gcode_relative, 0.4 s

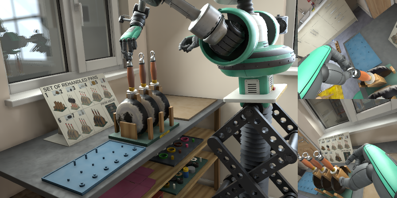R 390 -182 383, 1 88 -47, 100 -2 0, 21, tips 14 22 125, 15 72 126, 6 43 74, -10 40 66, -22 39 59. L 469 203 378, -1 -2 -100, 2 -100 2, 0, tips 16 -42 123, 22 -51 125, 7 -50 124, -10 -40 59, -21 -40 54. Base. Camera -275 1145 490, 55 -80 -25, -83 -56 -6

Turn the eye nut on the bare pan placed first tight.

T2 G91 G1 X0.3 Y0.8 Z0.3 A-0.1 B-0.6 C-27.1 S0.0
T2 M100 (thumb) 0.1 -3.7 -2.8
T2 M100 (index) -0.3 1.4 -1.5
T2 M100 (middle) -0.9 0.8 -0.8
T2 M100 (little) -0.3 -0.8 -1.2
